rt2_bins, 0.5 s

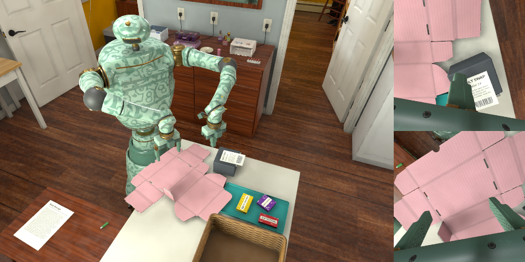R 470 -65 146, 0 -1 -100, 0 100 -1, 100. L 543 145 156, -1 0 -100, 0 100 0, 0. Base. Camera 1315 -446 1088, -63 41 -66, 55 84 -1

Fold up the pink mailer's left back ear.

0 128 128 128 128 128 128 24 128 128 128 128 128 128 255 133 50 160
